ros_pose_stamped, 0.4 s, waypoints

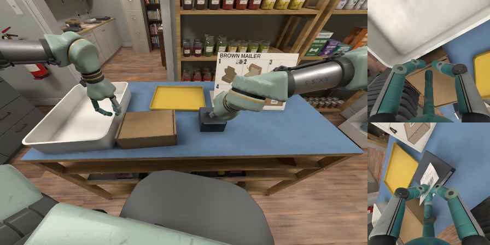R 500 -52 149, 60 12 -79, -77 -15 -62, 0, tips 0 -9 146, 5 3 146, -6 3 146. L 434 390 131, 0 0 -100, 96 27 0, 16, tips 0 16 146, 14 -8 146, -14 -8 147. Base. Head 11 47. Camera 103 17 489, 67 13 -73, 19 -98 0
right_pose: {position: {x: 0.5004, y: -0.0515, z: 0.1490}, orientation: {x: -0.729, y: 0.602, z: -0.207, w: 0.252}}
right_gripper: {position: 0.0000}
right_thumb: {thumb_x: 0.0000, thumb_y: -0.0091, thumb_z: 0.1457}
right_index: {index_x: 0.0052, index_y: 0.0026, index_z: 0.1460}
right_middle: {middle_x: -0.0061, middle_y: 0.0029, middle_z: 0.1456}
left_pose: {position: {x: 0.4344, y: 0.3896, z: 0.1306}, orientation: {x: 0.603, y: 0.798, z: -0.001, w: 0.002}}
left_gripper: {position: 0.0158}
left_thumb: {thumb_x: 0.0000, thumb_y: 0.0161, thumb_z: 0.1465}
left_index: {index_x: 0.0135, index_y: -0.0078, index_z: 0.1462}
left_middle: {middle_x: -0.0139, middle_y: -0.0077, middle_z: 0.1465}
base: {forward: 0.0000, left: 0.0000, turn_left: 0.000}
head: {pan: 0.190, tilt: 0.820}

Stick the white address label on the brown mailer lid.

right_pose: {position: {x: 0.5007, y: -0.0325, z: 0.2239}, orientation: {x: -0.729, y: 0.602, z: -0.206, w: 0.252}}
right_thumb: {thumb_x: 0.0000, thumb_y: 0.0003, thumb_z: 0.1405}
right_index: {index_x: -0.0078, index_y: -0.0046, index_z: 0.1371}
right_middle: {middle_x: 0.0055, middle_y: -0.0032, middle_z: 0.1381}
left_pose: {position: {x: 0.4348, y: 0.3896, z: 0.1303}, orientation: {x: 0.603, y: 0.798, z: -0.001, w: 0.002}}
left_gripper: {position: 0.0162}
left_thumb: {thumb_x: 0.0000, thumb_y: 0.0159, thumb_z: 0.1464}
left_index: {index_x: 0.0141, index_y: -0.0084, index_z: 0.1466}
left_middle: {middle_x: -0.0142, middle_y: -0.0080, middle_z: 0.1467}
base: {forward: 0.0000, left: -0.0001, turn_left: 0.000}
head: {pan: 0.192, tilt: 0.820}
